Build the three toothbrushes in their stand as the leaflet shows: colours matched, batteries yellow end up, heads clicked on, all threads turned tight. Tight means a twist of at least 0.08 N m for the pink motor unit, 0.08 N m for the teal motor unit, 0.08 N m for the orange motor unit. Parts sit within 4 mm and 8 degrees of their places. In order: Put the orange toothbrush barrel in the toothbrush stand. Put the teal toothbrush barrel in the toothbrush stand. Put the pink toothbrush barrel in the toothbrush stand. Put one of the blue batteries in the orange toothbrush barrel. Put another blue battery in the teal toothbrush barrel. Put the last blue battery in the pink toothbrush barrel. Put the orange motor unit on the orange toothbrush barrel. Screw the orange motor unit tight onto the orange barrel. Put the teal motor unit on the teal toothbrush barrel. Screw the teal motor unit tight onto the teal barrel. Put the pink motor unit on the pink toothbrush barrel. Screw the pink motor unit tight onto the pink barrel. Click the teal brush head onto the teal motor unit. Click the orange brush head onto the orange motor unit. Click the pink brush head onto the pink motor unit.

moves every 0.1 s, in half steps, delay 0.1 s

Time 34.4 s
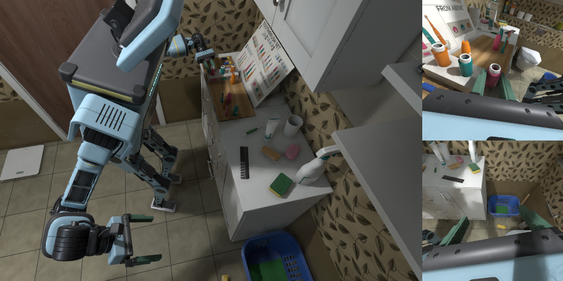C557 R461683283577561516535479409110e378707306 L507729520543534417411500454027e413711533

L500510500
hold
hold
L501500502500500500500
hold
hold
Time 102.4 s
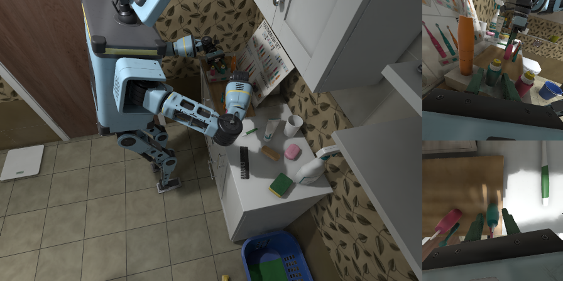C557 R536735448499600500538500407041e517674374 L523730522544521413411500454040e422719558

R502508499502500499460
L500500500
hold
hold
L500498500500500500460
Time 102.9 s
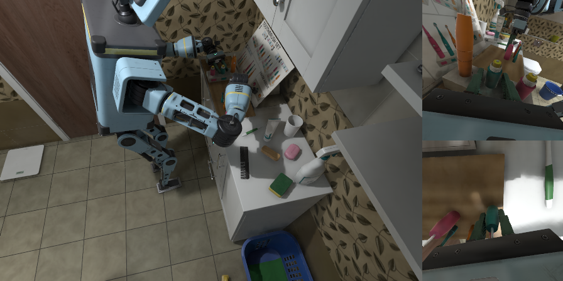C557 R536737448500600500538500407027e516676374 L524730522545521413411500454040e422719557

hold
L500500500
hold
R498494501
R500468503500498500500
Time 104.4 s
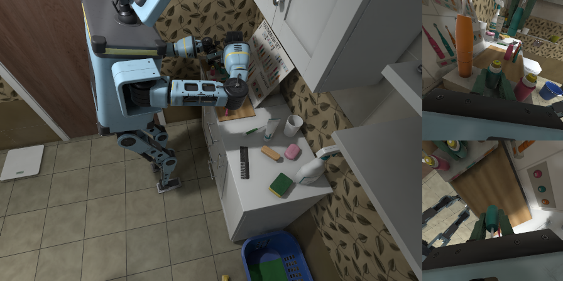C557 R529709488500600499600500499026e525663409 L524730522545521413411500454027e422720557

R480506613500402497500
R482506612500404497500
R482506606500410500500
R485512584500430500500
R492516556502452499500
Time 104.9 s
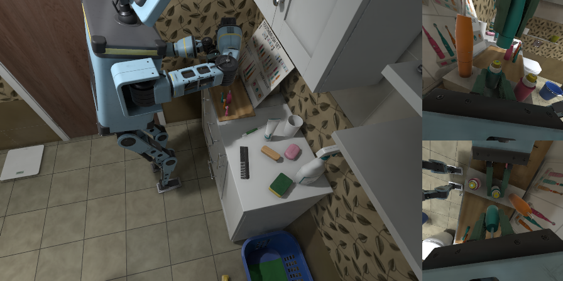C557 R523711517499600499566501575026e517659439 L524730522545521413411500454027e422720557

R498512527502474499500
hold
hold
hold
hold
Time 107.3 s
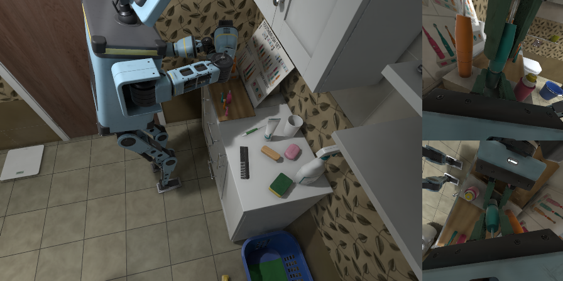C557 R522718523500600500555500584026e512662446 L524730522545521413411500454027e422720557

R501502502502584499500
R501502502503602500500
R501502502503610500500
R501502502503610498500
R501502502503610498500
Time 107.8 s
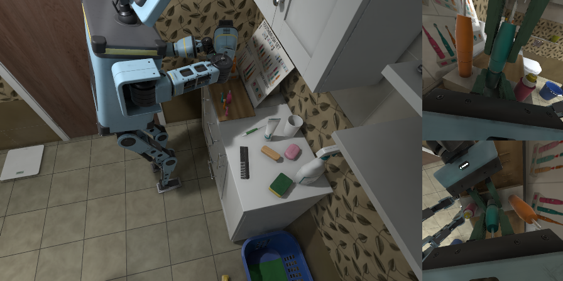C557 R522718523499600499599501512026e512663447 L524730522545521413411500454027e422720557

R501502502503612498500
R503500500503612500500
R503500500503612500500
R503500500502612499500
R503500500502610499500
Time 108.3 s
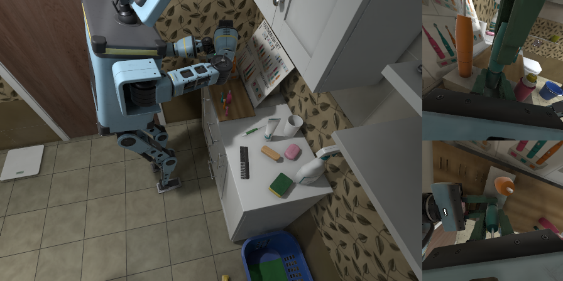C557 R521718523499600499560500420026e512665447 L524730522545521413411500454027e422720557

R503500500502610499500
R503500500502612499500
R503500500502612499500
R503500500502612499500
R503500500502612499500
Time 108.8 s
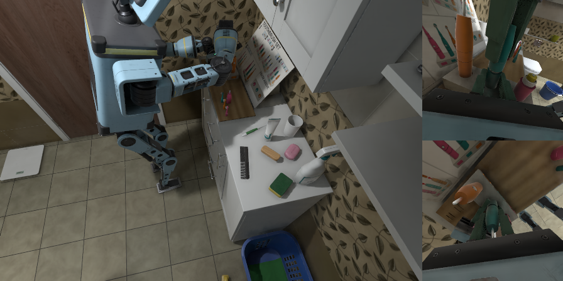C557 R521718523498600500461499408026e511668447 L524730522545521413411500454027e422720557

R503500500502608499500
R503500500502592499500
R502500499502572499500
R502500499500542497500
hold
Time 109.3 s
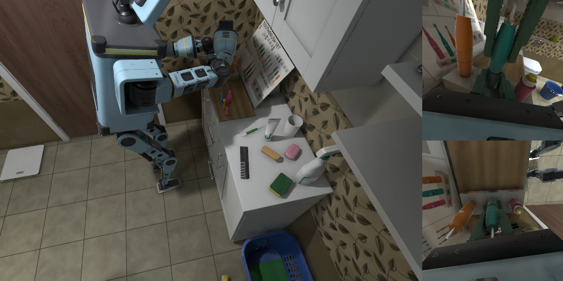C557 R521718523498600500406499467026e510670447 L524730522545521413411500454027e422720557

hold
hold
R503500500499500498510
R503500500499500498509
hold
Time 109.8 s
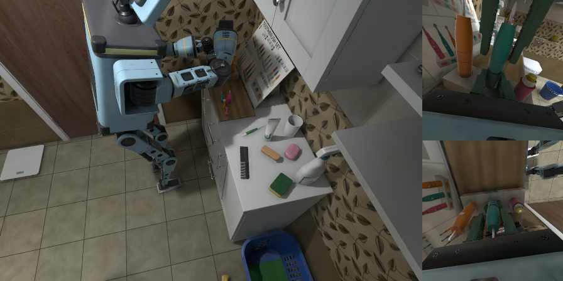C557 R522718523499600500405499469036e510670447 L524730522545521413411500454027e422720557

hold
R499500498502484499500
R500500500500456500500
R500500500498426501500e500498500
R500500500499402498500
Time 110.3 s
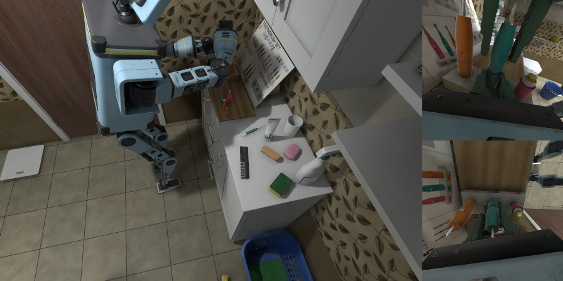C557 R522718523499600500414499449035e510670447 L524730522545521413411500454027e422720557

R500502500499388498500
R500498500497384500500
R500500500497384500500
R500500500499384498500
R502500499500384500500
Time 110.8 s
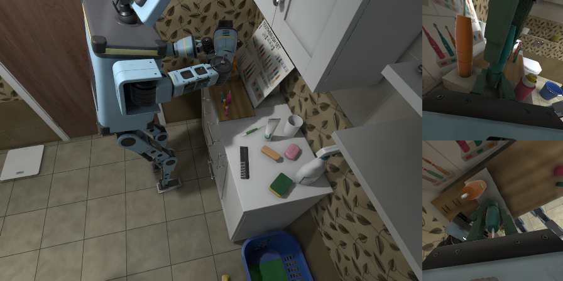C557 R522718523500600500502500400035e511667447 L524730522545521413411500454027e422720557

R500500500497384500500
R500500500497384500500
R498500501497382500500
R502500499499382498500
R502500499500384500500
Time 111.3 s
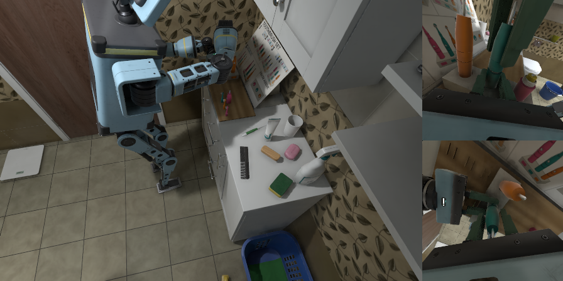C557 R522718523500600499590500456035e512664447 L524730522545521413411500454027e422720557

R500500500498384501500
R500500500497384500500
R498500501499384498500
R500500500499382498500
R500500500497384500500
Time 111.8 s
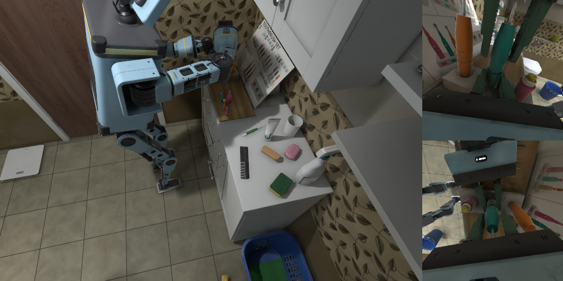C557 R522718523500600500581500559035e512662446 L524730522545521413411500454027e422720557

R500500500497384500500e498502501
R500500500498384501500
R500500500497384500500
R500500500499384498500
R498500501499382498500
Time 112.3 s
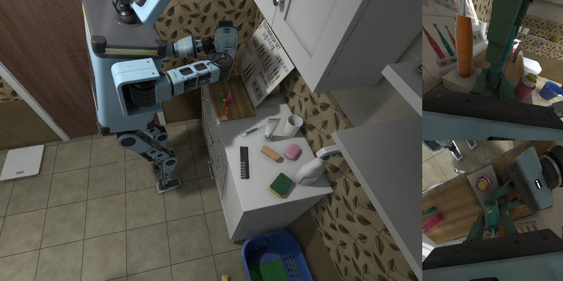C557 R522718523500600500485500599035e513661446 L524730522545521413411500454027e422719557

R500500500497392500500
R500500500497412500500
R500500500498442501489
R500500500500474500500
hold
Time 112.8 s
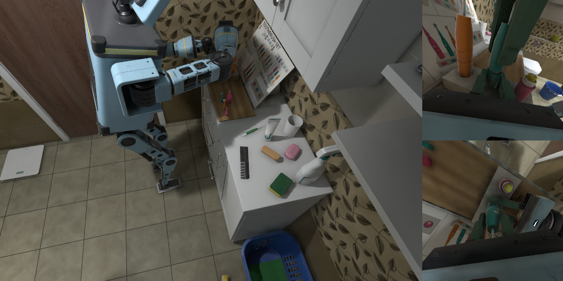C557 R522718523499600500420499559027e513660446 L524730521545521413411500454027e422720557

R502500499500500500496
R502500499500516500500
R502500499500542500500
R502500499500572500500
R502500499500596500500
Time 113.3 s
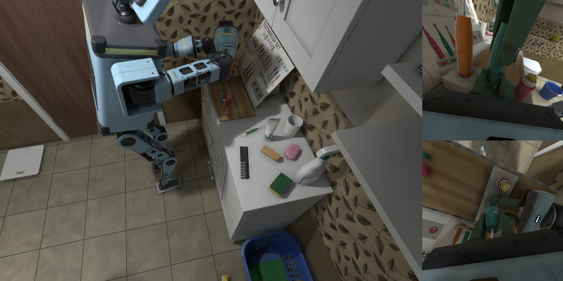C557 R522718523499600501434499575027e513660446 L524730521545521413411500454027e422719557

R500500500503606500500
R500500500503610500500
R500500500503612500500
R500500500503612500500
R501500502503612500500
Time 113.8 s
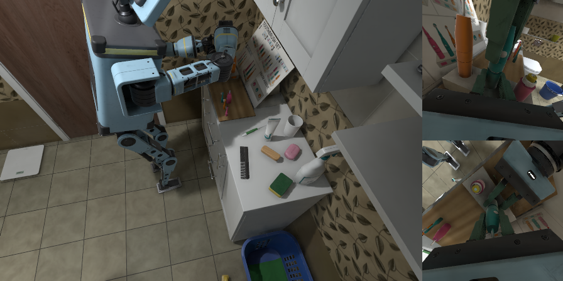C557 R522718523500600500528500596027e513661446 L524730521545521413411500454027e422719557

R501500502503612500500
R501500502502612499500
R500500500502612499500
R500500500503612500500
R502500499503612500500
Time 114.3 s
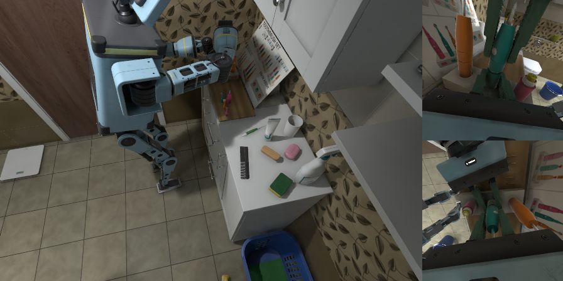C557 R522718523500600499597500524027e512663447 L524730522545521413411500454027e422720557

R503500500502612499500e497514500
R501500502502612499500
R501500502502612499500
R503500500502612499500
R502500499502612499500
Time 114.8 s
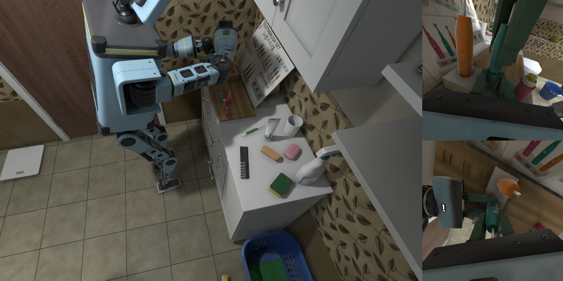C557 R522719523499600499569500428027e511666447 L524730522545521413411500454027e422720557

R502500499502612499500
R500498500503612500500
R501498502503614500500
R501500502503612500500
R501500502503612500500
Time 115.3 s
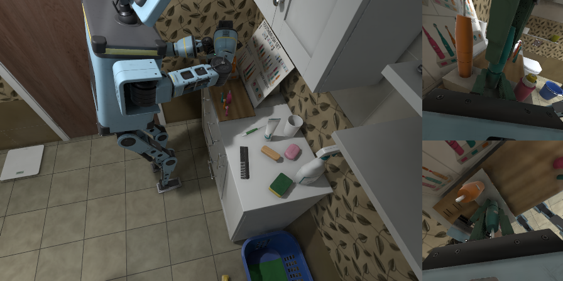C557 R522719523499600500471499404027e511668447 L524730522545521413411500454027e422720558

R500498500502602499500
R500498500502584499500
R501498502503556500500
R501500502500526500500
R500500500500506500500
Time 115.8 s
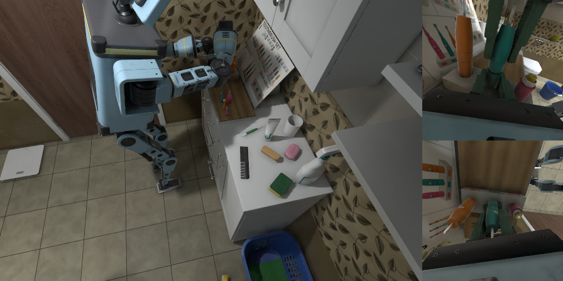C557 R522719523499600500414499449027e510670447 L524730522545521413411500454027e422720557

R500498500
hold
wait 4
R500498500500500500510
R500498500500500500508
R500498500
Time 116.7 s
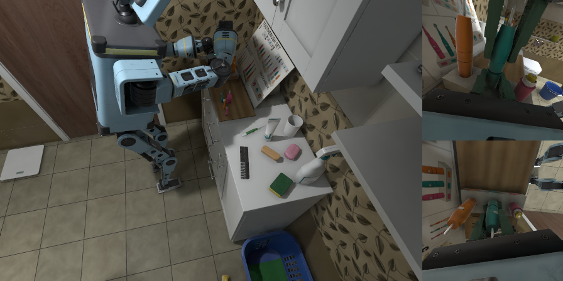C557 R522719523499600500413499450031e510670447 L524730522545521413411500454027e422720557

hold
R500500500500484500500
R502500499500458500500
R502500499499430498500
R500500500499406498500
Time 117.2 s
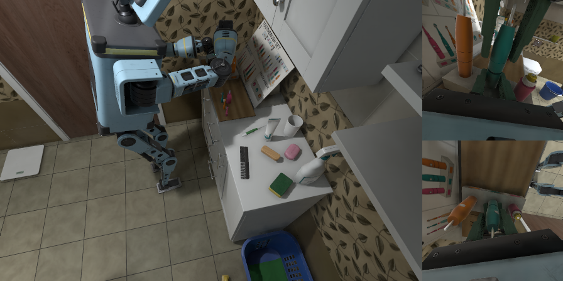C557 R522718523499600500422499438035e510670447 L524730522545521413411500454027e422720557

R500500500497392500500
R502500499497390500500
R500500500500388500500
R500502500500388500500
R500500500497388500500
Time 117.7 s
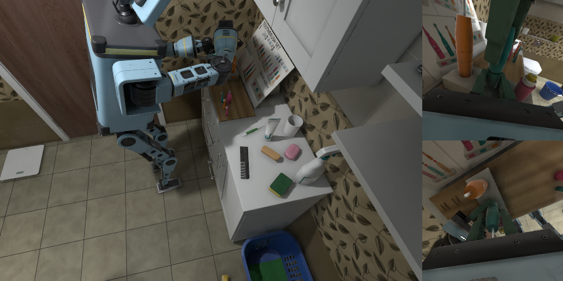C557 R522718523499600500507500400035e511667447 L524730522545521413411500454027e422720557

R500500500497388500500
R500500500499388498500
R500500500499388498500
R500500500497388500500
R500500500498388501500
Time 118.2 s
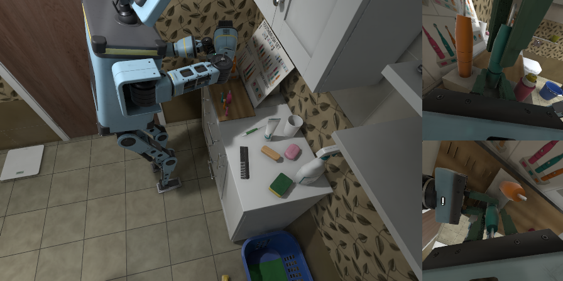C557 R522718523500600500590500457035e512664447 L524730522545521413411500454027e422720557

R500500500500390500500e502502496
R500500500499388498500
R500500500497388500500
R500500500497388500500
R498500501498388501500
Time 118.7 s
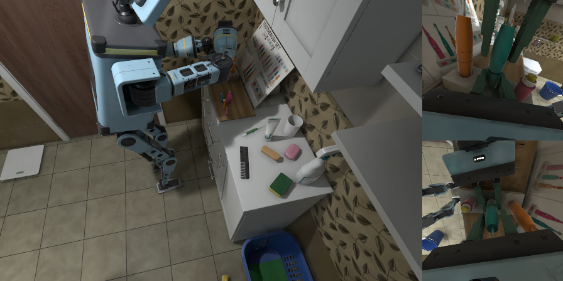C557 R522718523500600500583500556035e512663447 L524730522545521413411500454027e422720557

R500500500499388498500
R500500500499388498500
R500500500497388500500
R500500500497388500500
R500500500497388500500
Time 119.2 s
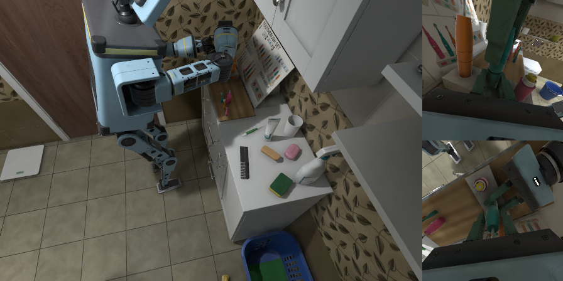C557 R522718523500600500492500600035e513661446 L524730522545521413411500454027e422720557

R500500500498398501500
R500500500498416501500
R500500500500444500489
R500500500500476500500
hold
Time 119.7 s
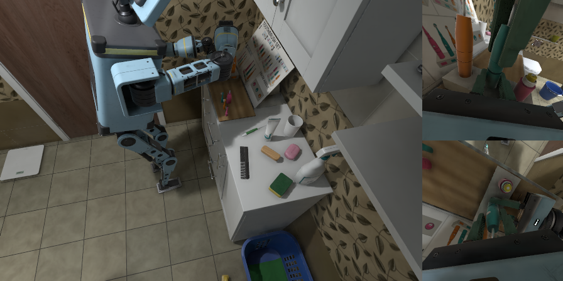C557 R522718523499600501421499561030e513660446 L524730522545521413411500454027e422720557

hold
R502500499500516500500
R502500499500542500496
R502500499502570499500
R500500500502594499500
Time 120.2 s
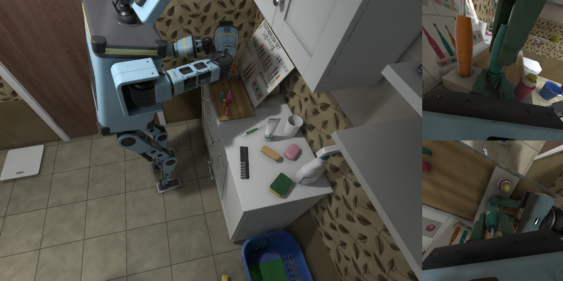C557 R522718523499600501429499570027e513660446 L524730521545521413411500454027e422719557

R503500500500608500500
R501500502501612502500
R500500500503612500500
R500500500502612499500
R500500500503612500500e499512498
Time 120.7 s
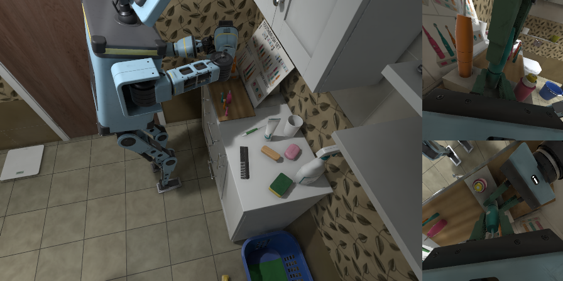C557 R522718523500600500518500598027e513661446 L524730522545521413411500454027e422719557

R501500502503612500500
R503500500503612500500
R500500500502612499500
R502500499502612499500
R500500500502610499500
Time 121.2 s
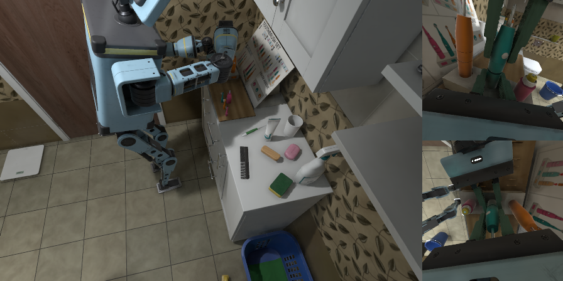C557 R522719523499600500594501533027e512663447 L524730522545521413411500454027e422719557

R503500500502612499500
R503498500502612499500
R503498500502612499500
R500498500502612499500
R500500500502612499500
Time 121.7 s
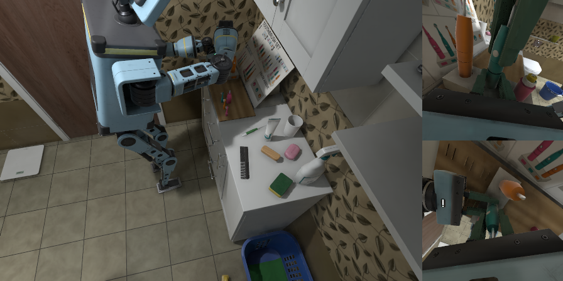C557 R522719523499600499576501435027e511665447 L524730522545521413411500454027e422719557

R501500502502612499500
R501498502502612499500
R500498500502612499500
R500498500503612500500
R500498500503610500500
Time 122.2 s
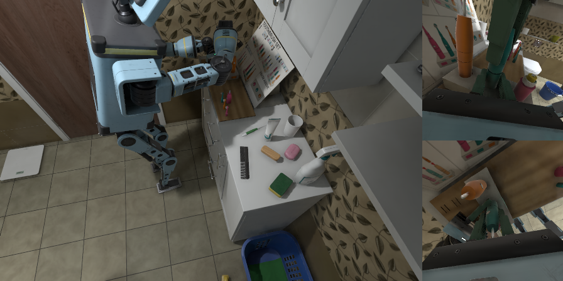C557 R522719523499600499481499402027e511667447 L524730522545521413411500454027e422719557

R501498502503602500500
R501498502503584500500e496516501
R501498502502556499500
R500500500500526500500
R500498500
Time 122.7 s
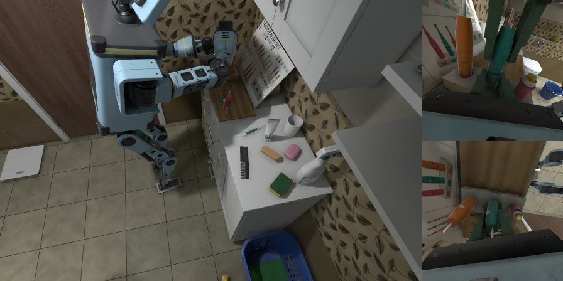C557 R522719523499600500415499447027e510671447 L524730522545521413411500454027e422719557

hold
hold
R500498500502500499510
R500498500502500499508
hold
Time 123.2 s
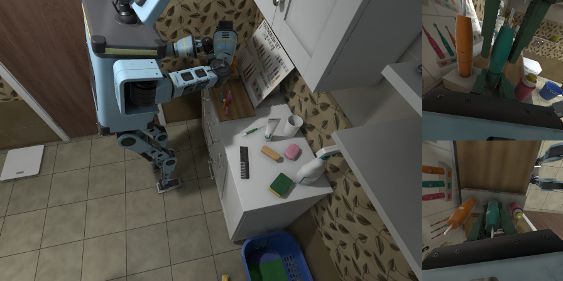C557 R522719523499600500413500450037e510671447 L524730522545521413411500454027e422719557

hold
R500502500498484501500
R500500500498456501500
R500500500500426500500
R502500499499402498500
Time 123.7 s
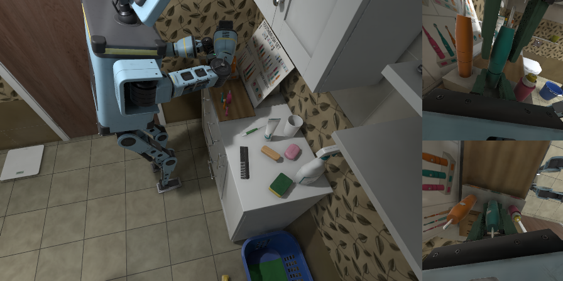C557 R522719523499600500427499432035e510670447 L524730522545521413411500454027e422719557

R500500500499390498500
R500500500497384500500
R502500499497384500500
R500500500499384498500
R500500500499384498500
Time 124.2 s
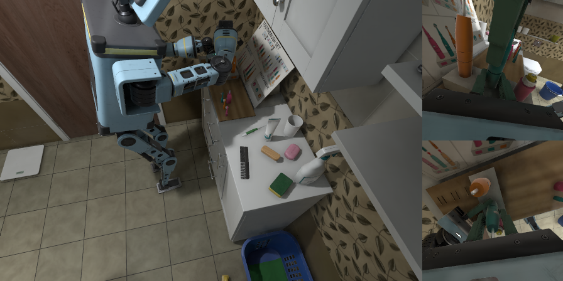C557 R522719523499600499522500402035e511667447 L524730522545521413411500454027e422719557

R500500500497384500500
R500500500497384500500
R500500500498384501500
R502500499498384501500
R500500500499384498500
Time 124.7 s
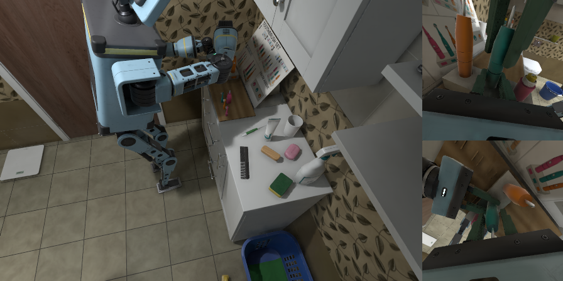C557 R522719523500600499597500474035e512664447 L524730522545521413411500454027e422719557

R500500500499384498500
R500500500497384500500
R500500500497384500500
R500500500498384501500
R500500500498384501500
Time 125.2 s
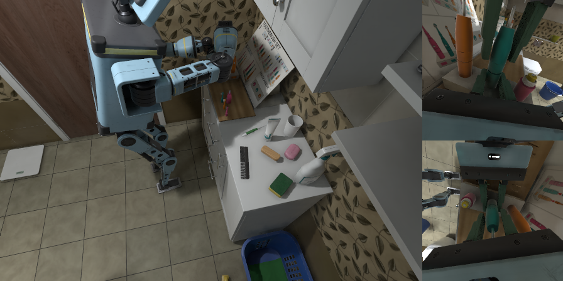C557 R522719523500600500568500574035e512662447 L524730522545521413411500454027e422719557

R501500502499384498500e502502499
R500500500499384498500
R499500498497384500500
R500498500497394500500
R500500500498414501500
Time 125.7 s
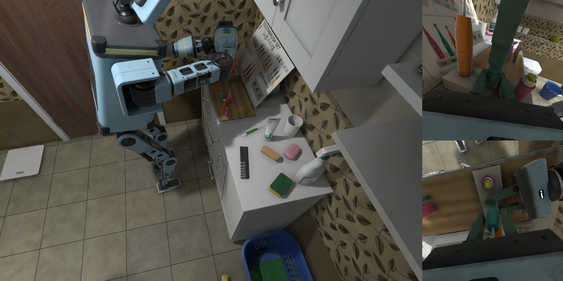C557 R522719523500600501467500594035e513661446 L524730522545521413411500454027e422720557

R500500500500442500489
R500500500500474500500
hold
hold
R500500500500516500496
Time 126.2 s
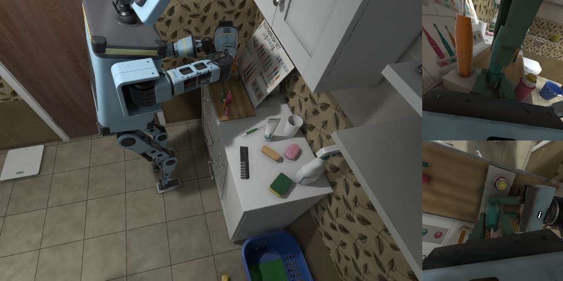C557 R522719523499600501436499577027e513661446 L524730521545521413411500454027e422720557

R500500500500544500500
R500500500500572500500
R500500500500598500500
R500500500503612500500
R500500500503616500500
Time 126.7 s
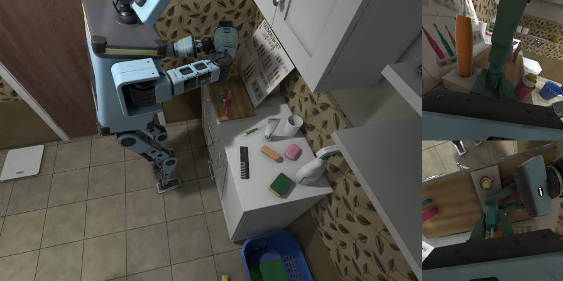C557 R522719523500600500492500600027e513661447 L524730522545521413411500454027e422720557

R500500500503616500500
R500500500503616500500
R501500502503616500500
R501500502503616500500
R501500502502616499500
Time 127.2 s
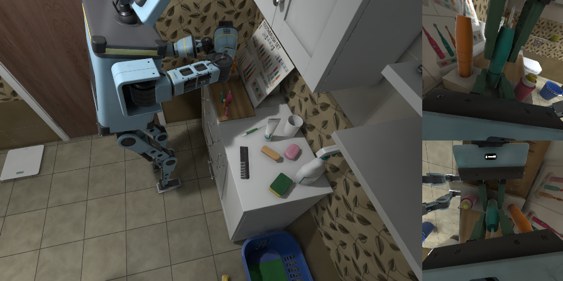C557 R522719523499600500585501553027e512662447 L524730522545521413411500454027e422720557

R501500502502616499500
R501500502502616499500
R501500502503616498500
R503500500503616498500e498514497
R503500500502616499500
